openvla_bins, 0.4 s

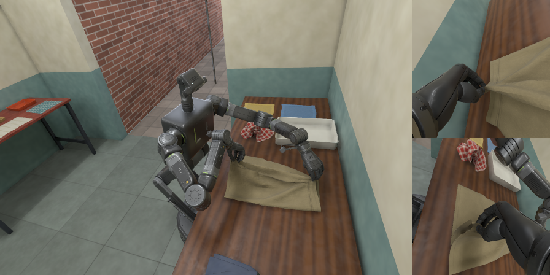R 153 121 1223, 9 88 47, 73 -38 57, 0, tips 16 44 122, 22 58 125, 5 58 125, -12 54 122, -28 56 109. L 540 203 1138, 34 80 49, -18 -46 87, 0, tips 13 -47 121, 19 -58 126, 3 -55 124, -12 -50 122, -28 -53 109. Base. Camera 986, -13 -80 -58

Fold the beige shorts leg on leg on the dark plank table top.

128 127 129 128 128 128 0 128 128 128 128 128 128 128 128 128 128 128 128 128 128 128 128 127 129 128 128 128 0 128 128 128 128 128 128 128 128 128 128 128 128 128 128 128 128 128 128
